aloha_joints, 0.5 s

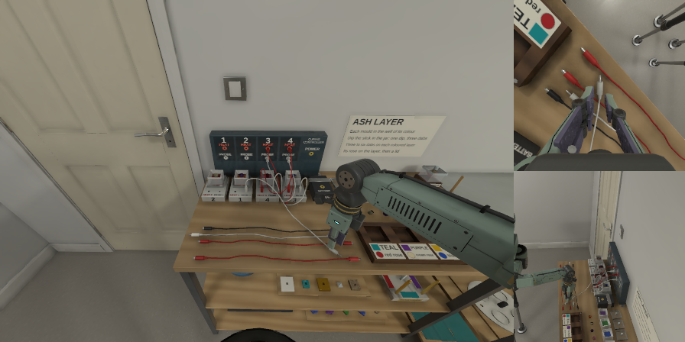R joints 95 109 -88 121 107 -84 159, 563 -229 849, -3 -3 -100, -72 70 0, 18. Torso joints 598. Base. Camera 243 2 1343, 81 1 -59, 2 -100 0
[1.662, 1.909, -1.540, 2.109, 1.867, -1.461, 2.773, 0.15, 0.598, 0.000, 0.000, 0.000]

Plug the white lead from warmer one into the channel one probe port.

[1.635, 1.879, -1.615, 2.124, 1.804, -1.410, 2.807, 0.15, 0.599, 0.000, 0.000, 0.000]
